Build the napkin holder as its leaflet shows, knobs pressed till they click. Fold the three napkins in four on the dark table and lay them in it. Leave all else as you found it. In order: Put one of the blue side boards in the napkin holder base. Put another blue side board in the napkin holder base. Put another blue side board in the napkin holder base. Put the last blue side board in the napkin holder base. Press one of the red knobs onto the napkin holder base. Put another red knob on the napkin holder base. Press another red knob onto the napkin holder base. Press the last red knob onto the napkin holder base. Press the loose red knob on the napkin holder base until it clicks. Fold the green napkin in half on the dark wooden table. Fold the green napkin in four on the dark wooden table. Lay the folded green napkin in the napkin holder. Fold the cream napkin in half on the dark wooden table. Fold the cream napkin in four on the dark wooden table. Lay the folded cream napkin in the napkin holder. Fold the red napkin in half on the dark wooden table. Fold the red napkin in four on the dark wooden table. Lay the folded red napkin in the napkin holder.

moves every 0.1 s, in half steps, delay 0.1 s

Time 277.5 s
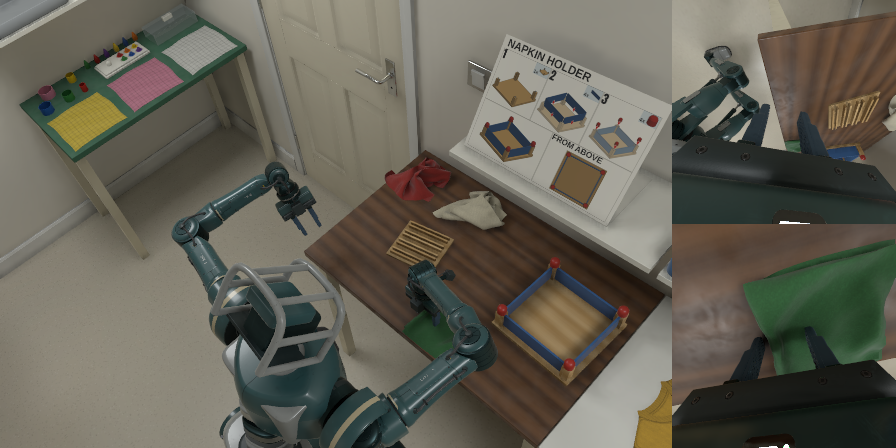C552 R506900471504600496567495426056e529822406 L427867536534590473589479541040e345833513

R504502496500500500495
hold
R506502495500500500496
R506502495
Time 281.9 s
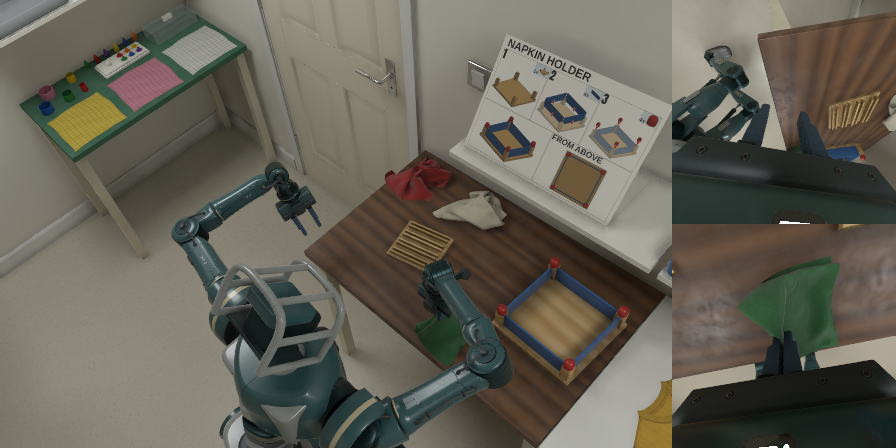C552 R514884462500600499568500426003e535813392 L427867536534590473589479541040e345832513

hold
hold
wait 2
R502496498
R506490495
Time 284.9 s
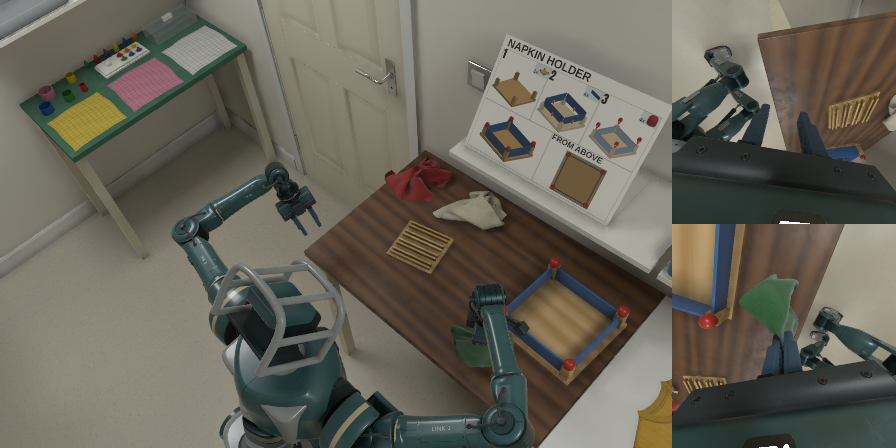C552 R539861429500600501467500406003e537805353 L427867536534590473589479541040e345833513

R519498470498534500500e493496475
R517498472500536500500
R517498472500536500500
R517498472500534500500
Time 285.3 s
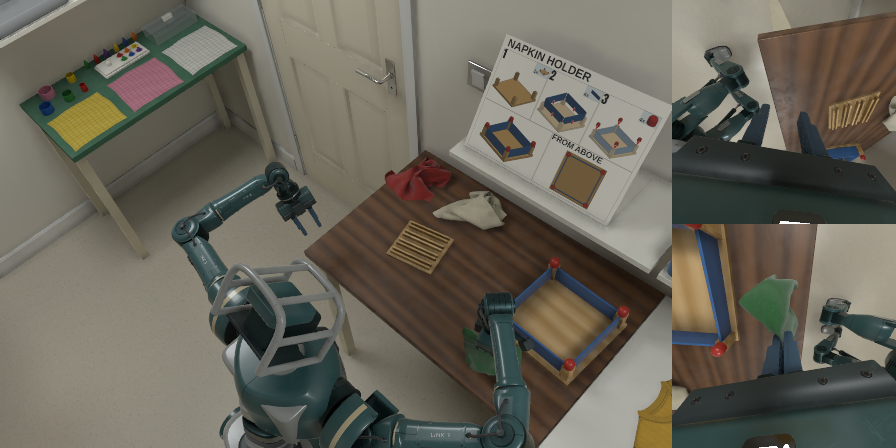C552 R543861423500600500443500418003e536805347 L427867536534590473589479541040e345833513

R516498474500530500500
R512500479498524500500
R511500485498518500500
R507498491500514500500
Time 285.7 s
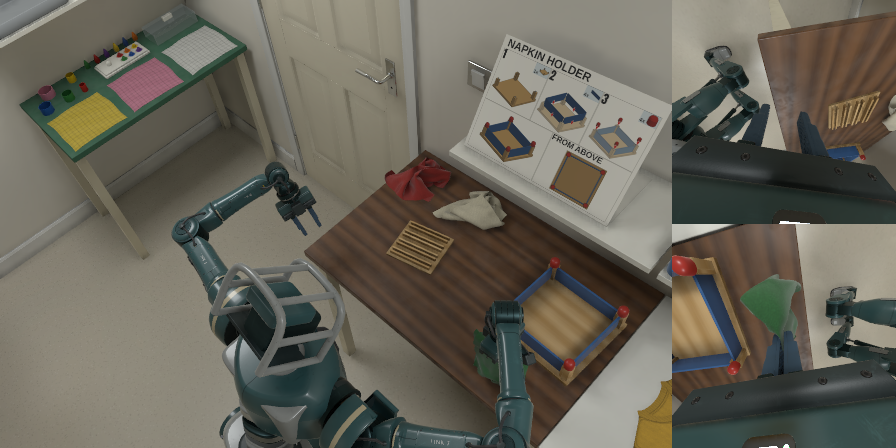C552 R546861418500600501428500431003e535807342 L427867536534590473589479541040e345833513

R504498496
R502500498500502500500
hold
hold
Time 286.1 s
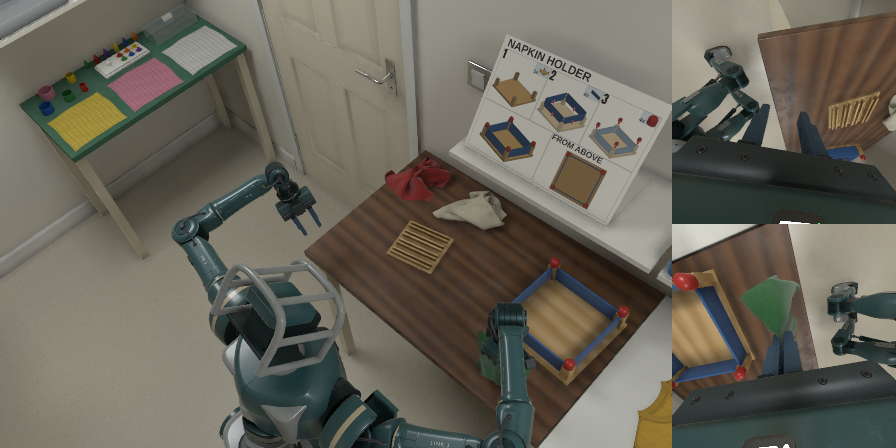C552 R547860416500600500422500437003e535807341 L427867536534590473589479541040e345833513

hold
hold
hold
hold
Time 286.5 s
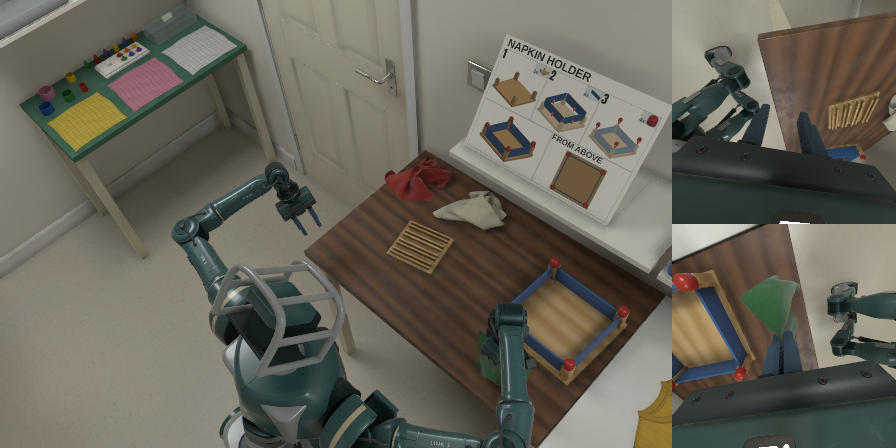C552 R548861416500600500422500437003e535807341 L427867536534590473589479541040e345833513

hold
B502500500
B510500500
B525500500
B540500500
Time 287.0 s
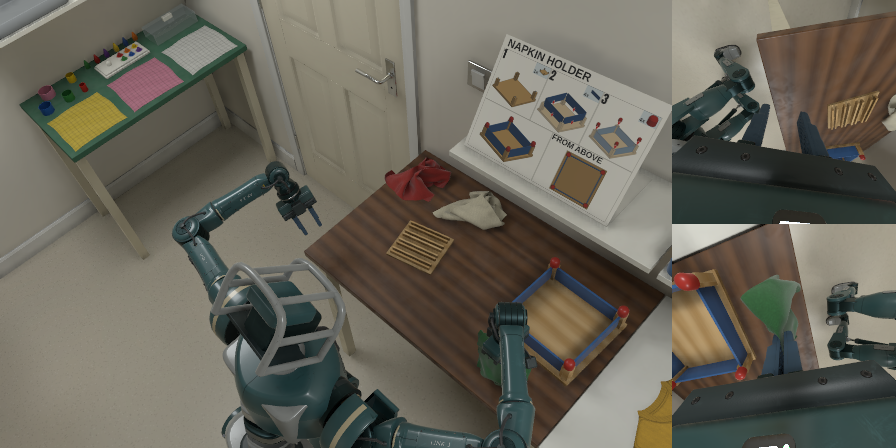C552 R548860417500600500422500437003e536807342 L428867536534590474589479541040e346833514

B551501500
B556501500
B555501500
B547500500
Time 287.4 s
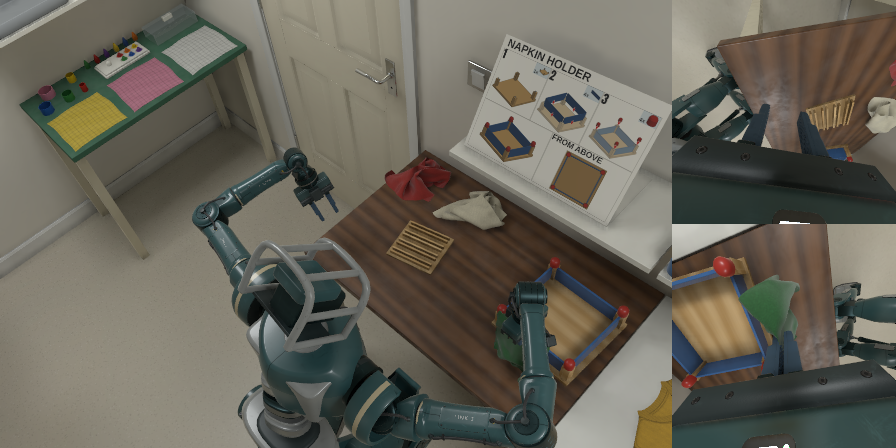C552 R563860431500600500422500437003e551807356 L442867550534590474589479541040e360833528

B535500500
B519500500
hold
hold
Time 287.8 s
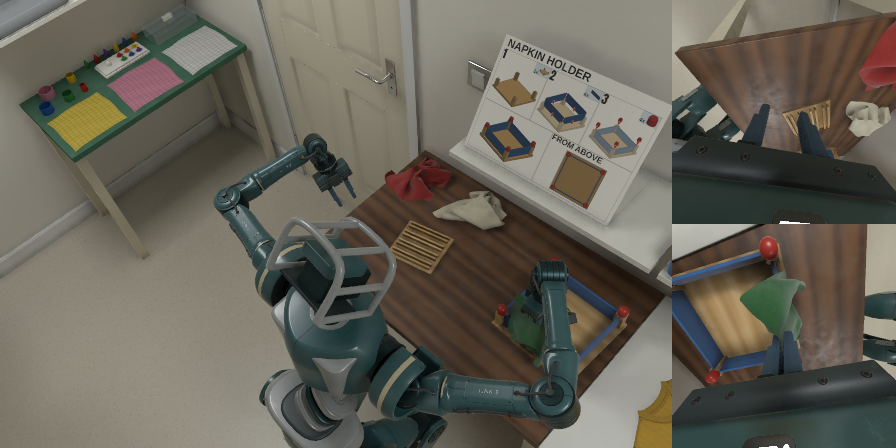C552 R575861442499600500422499437003e562807367 L454868562533590473589479541040e372833539

hold
hold
hold
hold
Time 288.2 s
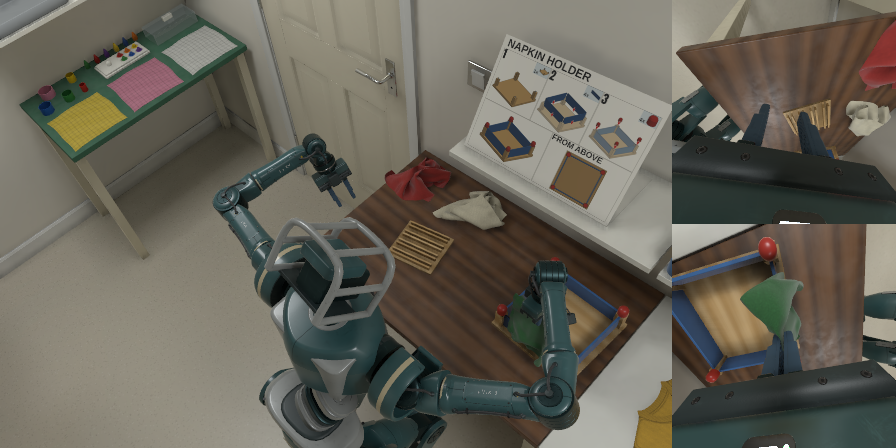C552 R575861441500600500422500437003e562807366 L454867561534590473589479541040e372833538

hold
hold
hold
hold
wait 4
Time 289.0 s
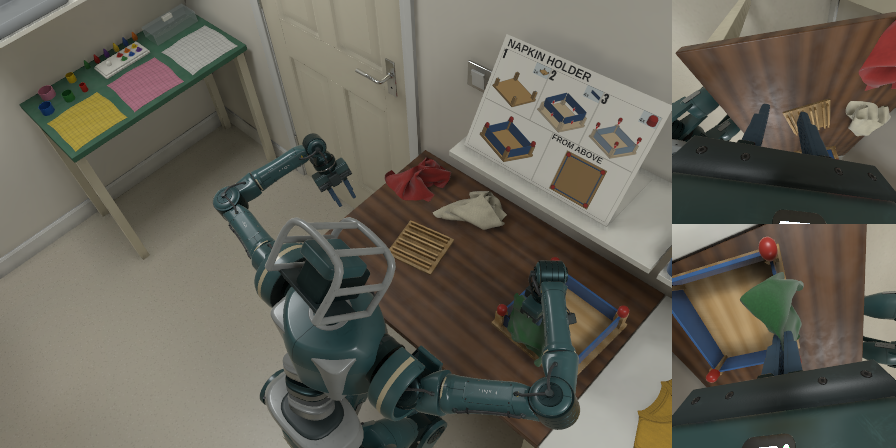C552 R575861441500600500422500437003e562807366 L454867561534590473589479541040e372833538

R502502502
R504506504
R509510507
R513512509
R517516512
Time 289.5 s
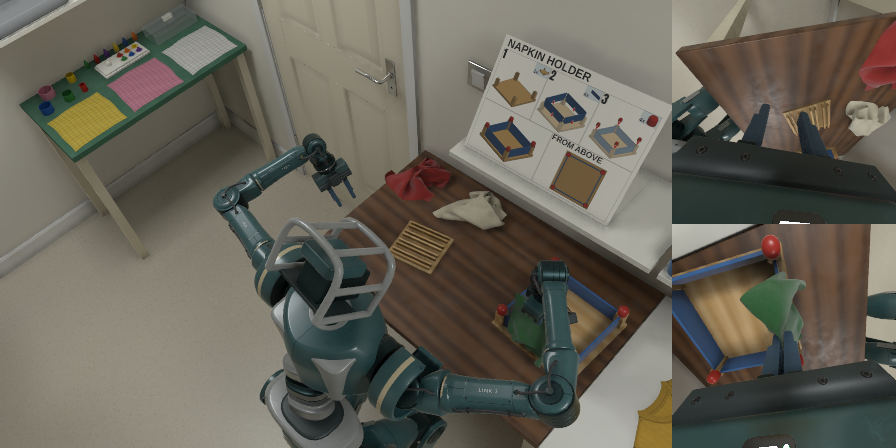C552 R576862442500600500422500437003e563807367 L454867561534590473589479541040e372833538

R519520514
R522524516
R522524518
R522524516
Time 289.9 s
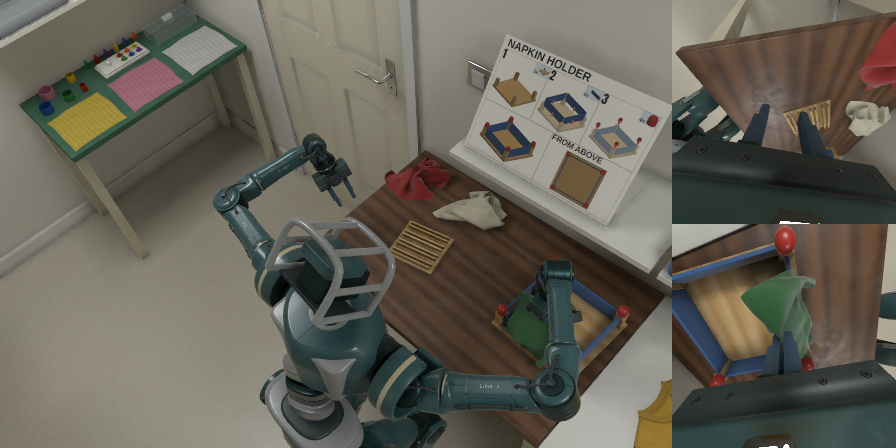C552 R580867445499600500422500437003e564808371 L454867561534590473589479541040e372833538

R522524516
R522526516
R522526516500500498500
R520528516
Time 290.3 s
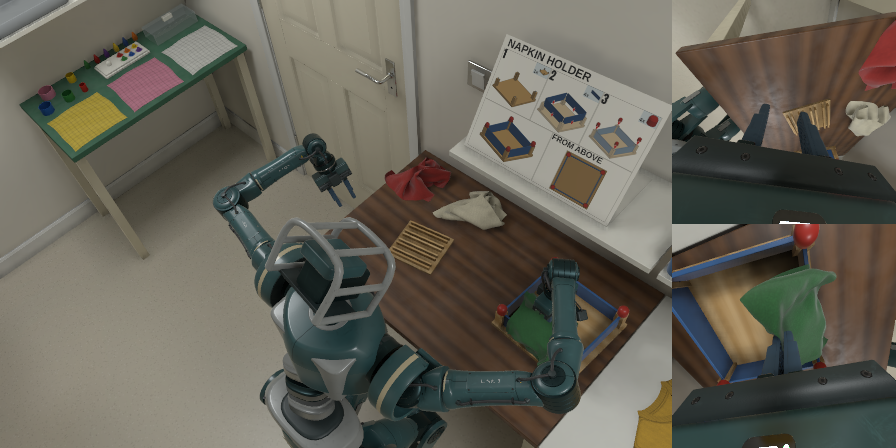C552 R585872449499600500422500437003e565810376 L454867561534590473589479541040e372833538

R519528514
R518528514
R518526514
R518524514
